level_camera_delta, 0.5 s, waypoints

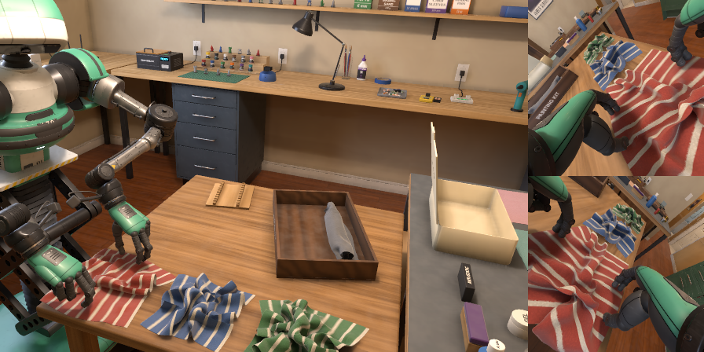R -407 655 728, 1 100 2, 96 0 -27, 52, tips 15 13 125, 24 80 125, 6 81 125, -10 40 66, -21 39 60. L -325 656 896, -1 100 -2, -88 1 47, 52, tips 15 -14 124, 23 -80 125, 6 -81 125, -10 -40 66, -22 -39 60. Base. Camera 1425, 2 42 91, 100 -4 0

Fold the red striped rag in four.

R503516500i500500500m500500500r500500500l500500500 L501515501500500500501t500500500i500500500m500500500r500500500l500500500 B500500500
